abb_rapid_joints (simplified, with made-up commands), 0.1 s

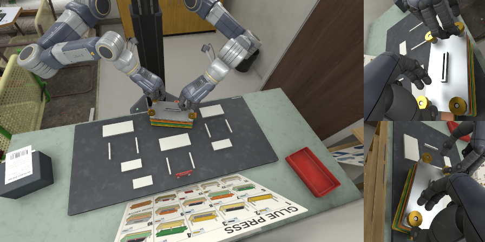R joints 45 70 -79 115 73 -70 4, 407 -50 128, 0 0 -100, 47 88 0, 34, tips 15 23 124, 24 72 126, 6 71 125, -10 40 66, -21 39 59. L joints 38 68 -66 89 88 -81 -34, 491 81 137, 0 0 -100, -20 98 0, 34, tips 15 -23 124, 24 -71 125, 6 -72 126, -10 -40 66, -22 -39 60. Torso joints 545. Base. Camera 870 -79 654, -51 18 -84, 25 97 5
T_ROB_R: MoveAbsJ [45.5,70.2,-79.2,115.1,73.4,-70.4,3.7], v10, fine, tool0;
T_ROB_R: g_MoveTo 33.9;
T_ROB_R: Set_thumb [15.0,22.6,124.5];
T_ROB_R: Set_index [24.0,71.6,125.9];
T_ROB_R: Set_middle [6.2,71.3,125.0];
T_ROB_R: Set_ring [-9.5,39.9,66.1];
T_ROB_R: Set_little [-20.9,39.0,59.3];
T_ROB_L: MoveAbsJ [37.7,68.4,-66.2,88.7,87.7,-81.0,-34.5], v10, fine, tool0;
T_ROB_L: g_MoveTo 33.7;
T_ROB_L: Set_thumb [14.6,-22.5,123.9];
T_ROB_L: Set_index [24.1,-70.9,125.2];
T_ROB_L: Set_middle [6.5,-71.5,125.8];
T_ROB_L: Set_ring [-10.1,-39.8,65.9];
T_ROB_L: Set_little [-21.7,-39.3,59.6];
Set_torso [544.8];
Set_base [0.0,0.0,0.0];

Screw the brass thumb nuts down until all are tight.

T_ROB_R: g_MoveTo 34.2;
T_ROB_R: Set_thumb [14.9,21.8,124.2];
T_ROB_R: Set_index [24.4,71.7,125.8];
T_ROB_R: Set_middle [6.7,71.9,125.6];
T_ROB_R: Set_ring [-9.6,40.0,65.9];
T_ROB_R: Set_little [-21.4,38.8,58.6];
T_ROB_L: MoveAbsJ [38.9,67.8,-66.7,91.7,82.4,-78.1,-24.7], v150, fine, tool0;
T_ROB_L: g_MoveTo 33.8;
T_ROB_L: Set_thumb [14.4,-22.1,123.9];
T_ROB_L: Set_index [24.1,-71.0,125.2];
T_ROB_L: Set_ring [-10.2,-40.1,65.4];
T_ROB_L: Set_little [-20.9,-38.8,58.9];
Set_base [0.1,0.1,0.0];
